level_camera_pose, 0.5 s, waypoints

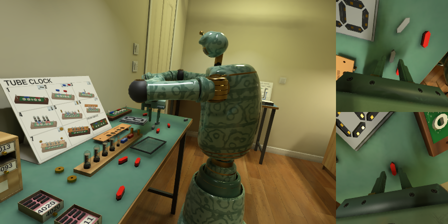R -124 313 1278, 0 100 -1, -83 1 56, 34. L -48 310 1030, 0 100 1, 99 0 -13, 34. Base. Camera 365, 3 24 97, 99 -11 0
R469578569500600499417501556034 L488578507500600501599500487034 B500500500

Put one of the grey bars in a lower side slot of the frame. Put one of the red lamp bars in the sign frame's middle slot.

R469586571499600499418500558034 L488586507500600500599500488034
